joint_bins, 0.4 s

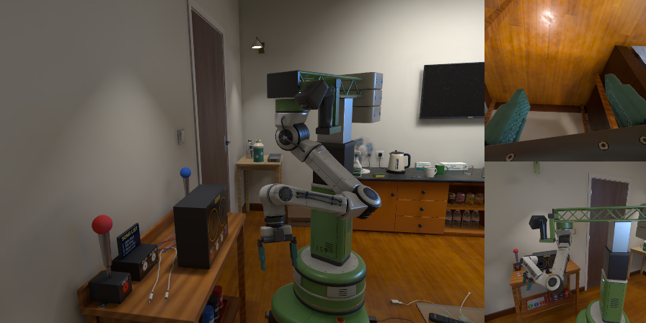R joints -93 54 99 130 -37 -103 -79, 652 144 860, 22 26 -94, -76 65 0, 94. Torso joints 438. Base. Camera 1359 618 1376, -74 -64 -20, -65 76 -3

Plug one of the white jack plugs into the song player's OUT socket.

137 125 124 124 130 125 125 146 128 128 128 128
